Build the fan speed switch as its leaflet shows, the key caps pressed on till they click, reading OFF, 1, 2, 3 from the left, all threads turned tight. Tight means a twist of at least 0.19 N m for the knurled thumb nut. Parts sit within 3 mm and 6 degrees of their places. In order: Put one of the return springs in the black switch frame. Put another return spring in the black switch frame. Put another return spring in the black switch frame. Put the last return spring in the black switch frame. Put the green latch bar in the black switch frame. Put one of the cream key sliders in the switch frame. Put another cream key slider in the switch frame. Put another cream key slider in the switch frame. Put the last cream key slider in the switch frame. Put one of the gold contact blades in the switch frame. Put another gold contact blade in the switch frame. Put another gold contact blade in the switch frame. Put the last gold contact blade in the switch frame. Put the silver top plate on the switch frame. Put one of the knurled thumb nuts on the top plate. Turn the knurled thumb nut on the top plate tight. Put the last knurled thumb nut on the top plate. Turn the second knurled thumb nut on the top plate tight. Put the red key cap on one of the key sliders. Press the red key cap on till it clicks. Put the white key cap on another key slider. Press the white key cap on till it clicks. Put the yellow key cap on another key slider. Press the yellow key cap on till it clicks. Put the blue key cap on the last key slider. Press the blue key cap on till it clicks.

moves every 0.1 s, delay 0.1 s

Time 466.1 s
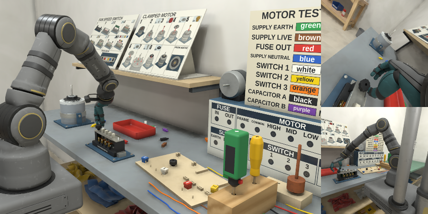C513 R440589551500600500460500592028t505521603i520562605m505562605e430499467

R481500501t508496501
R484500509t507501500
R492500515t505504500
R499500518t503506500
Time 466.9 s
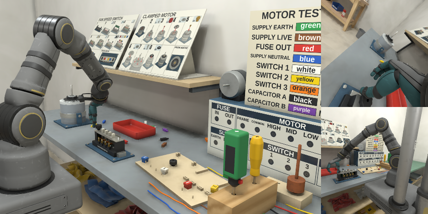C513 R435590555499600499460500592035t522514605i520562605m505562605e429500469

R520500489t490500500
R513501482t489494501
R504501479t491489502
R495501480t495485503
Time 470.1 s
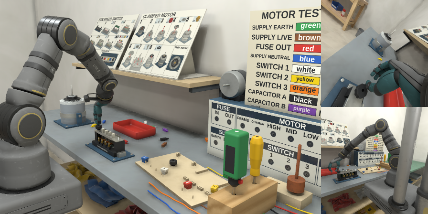C513 R440590554500600500461500592016t518533601i520562605m505562605e431500468

R489501483t494477504
R483502489t500474504
R481503498t504476503
R483505507t509482502
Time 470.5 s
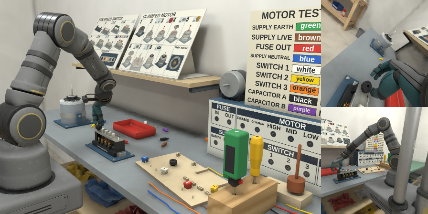C513 R438589549500600501461500592028t500521602i520562605m505562605e430498465

R491506514t514489502
R498505517t517495503
R506505515t517502502
R512505512t515508502
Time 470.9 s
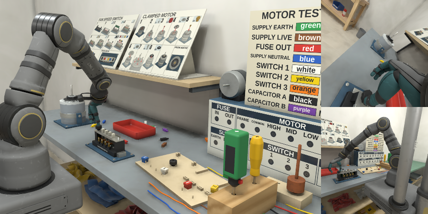C513 R435589552501600499460501592047t506502604i520562605m505562605e429499467

R516506505t512515501e507506507
R517506499t508520501
R514506491t503523500
R510506486t500523499
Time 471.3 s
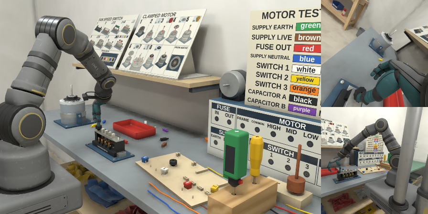C513 R438588555500600498460502592048t522501604i520562605m505562605e430501469

R503507483t498522498
R496507484t496519498
R494507489t495514498
R495507494t494511499
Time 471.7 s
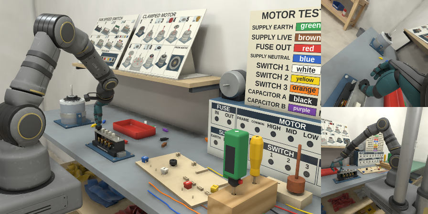C513 R440588550500600499460501592030t521519604i520562605m505562605e430499466

Rt495508499
Rt496506499
Rt497504500
Rt498503500
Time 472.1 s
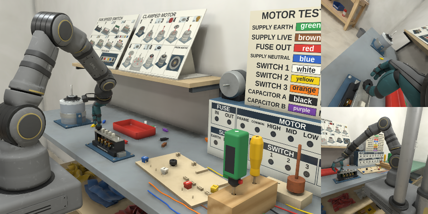C513 R439588548500600499461501592026t513523603i520562605m505562605e429498465

Rt498502500
Rt499501500
Rt499500501
R501507499t499499501
R501506498t499498501
R501502498t499497501
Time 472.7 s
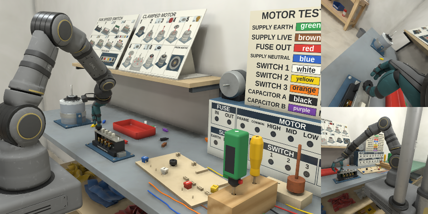C513 R439588548500600499460501592027t512522604i520562605m505562605e429498465

R501497498t500496501
R501492499t500494501
R501488499t501493501
R501488499
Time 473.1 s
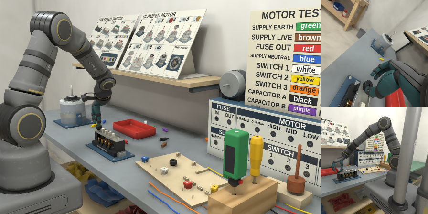C513 R439587548500600499460500592030t511519605i520562605m505562605e429498464

Rt501499500
hold
hold
hold
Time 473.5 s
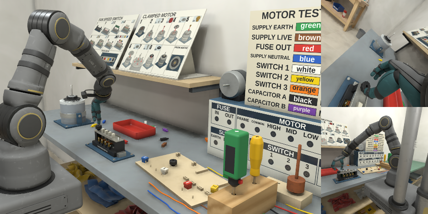C513 R439585548500600500460500592032t512517605i520562605m505562605e428497463

hold
R501500499
R502502498
R503504496
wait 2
R502501499
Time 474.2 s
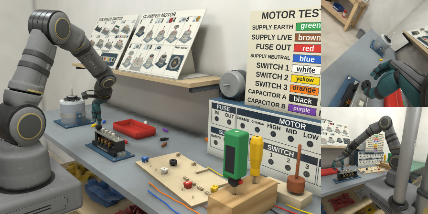C513 R439586547500600500460500592032t512517605i520562605m505562605e428497463

hold
hold
hold
R500505499
R500510499
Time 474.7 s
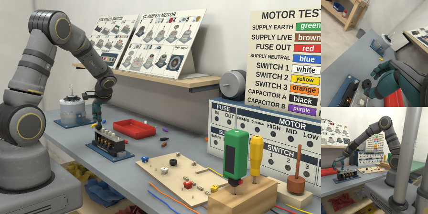C513 R440586547500600500460500592032t512517605i520562605m505562605e428497463

R501514499
R501515500
hold
R500506500
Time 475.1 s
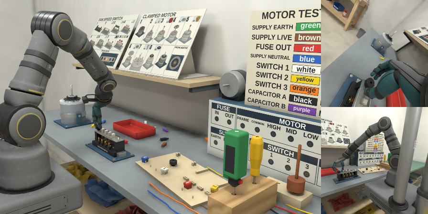C513 R440590547500600500460500592032t512517605i520562605m505562605e430498464

hold
hold
hold
hold
hold
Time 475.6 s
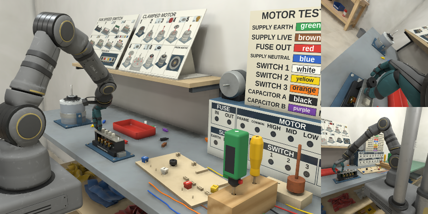C513 R439591547500600500460500592032t512517605i520562605m505562605e430498465

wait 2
R500497502
R498495505
R492495505
R486497505
R484499507
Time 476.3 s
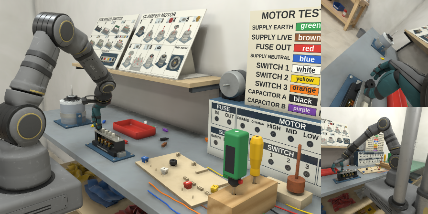C513 R438590548500600500460500592034t512515605i520562605m505562605e430498465

R485499511
R492500516t501505499
R499500519t500507499
R508500518t499508499
